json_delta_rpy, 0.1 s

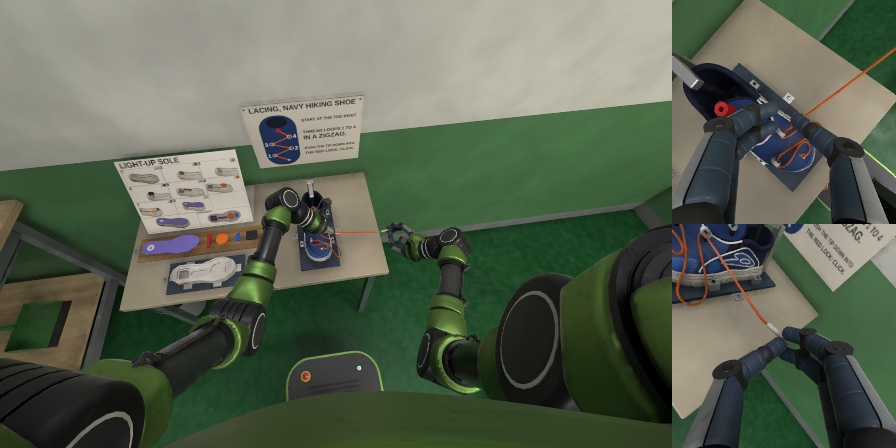R 536 -267 140, 80 41 -43, 60 -55 59, 0, tips 0 -6 144, 12 7 146, -12 0 144. L 590 -44 163, 42 -36 -84, -79 -59 -14, 13, tips 0 16 146, 12 -15 146, -12 -14 146. Base. Head -8 60. Camera 100 -10 1003, 49 -7 -87, -14 -99 0

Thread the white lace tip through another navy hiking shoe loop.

{"right": {"position": {"x": -2.1, "y": -6.1, "z": 0.6}}, "left": {"position": {"x": 0.1, "y": 0.6, "z": 0.7}, "rotation": {"roll": -0.5, "pitch": -0.8, "yaw": -0.2}}}
